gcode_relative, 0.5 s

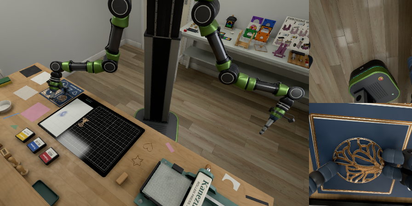R 253 -671 8, 0 0 -100, -96 27 0, 54, tips 0 -36 132, 12 34 134, -12 35 134. L 311 716 87, 1 1 -100, 76 -64 0, 126, tips 0 75 145, 12 -74 147, -12 -74 147. Base. Camera 1044 96 898, -70 -8 -71, -15 99 4

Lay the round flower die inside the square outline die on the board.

T1 G91 G1 X2.7 Y2.9 Z14.7 A-1.0 B-0.7 C0.3 S58.0
T1 M100 (thumb) 0.0 -6.3 5.1
T1 M100 (index) 0.0 5.5 3.9
T1 M100 (middle) 0.0 6.0 4.1
